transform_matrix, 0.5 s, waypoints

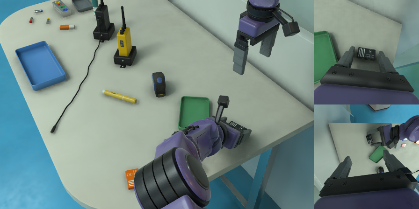R 514 -284 247, 0 0 -100, 0 100 0, 94. L 509 -253 20, 14 -82 -56, -99 -16 0, 69. Camera 133 331 771, 56 -45 -70, -65 -76 -4
right matrix: -1.000 -0.001 0.000 0.514 -0.001 1.000 0.000 -0.284 0.000 0.000 -1.000 0.247; gripper: 0.094
left matrix: 0.089 -0.987 0.137 0.509 -0.549 -0.163 -0.820 -0.253 0.831 -0.002 -0.556 0.020; gripper: 0.069

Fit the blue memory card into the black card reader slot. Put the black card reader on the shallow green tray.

right matrix: -0.997 -0.072 0.000 0.525 -0.072 0.997 0.001 -0.272 0.000 0.001 -1.000 0.178; gripper: 0.052
left matrix: 0.080 -0.989 0.123 0.510 -0.550 -0.147 -0.822 -0.240 0.831 -0.002 -0.556 0.055
